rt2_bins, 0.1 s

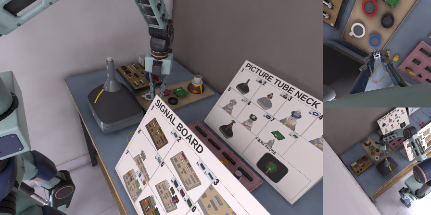R 557 73 99, 0 1 -100, 75 -66 0, 19. Base. Camera 182 -525 624, 43 64 -64, 86 -51 6

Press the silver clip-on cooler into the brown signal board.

0 128 152 128 129 128 110 238 128 128 128
